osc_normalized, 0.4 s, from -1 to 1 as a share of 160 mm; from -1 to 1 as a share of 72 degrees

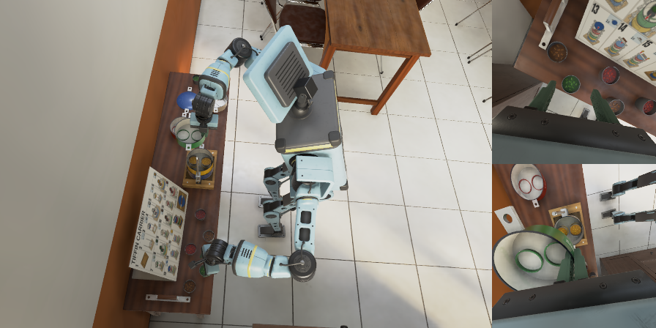R 475 34 332, -1 -1 -100, -100 0 1, 4. L 428 550 125, 25 7 -97, 26 -97 0, 67. Base. Camera 383 841 1586, -7 -47 -88, -99 -4 10

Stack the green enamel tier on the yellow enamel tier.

[-0.116, 0.024, -0.054, 0.003, -0.007, -0.014, 1.00, 0.000, 0.000, 0.000, 0.000, 0.000, 0.000, -0.21, 0.000, 0.000, 0.000]
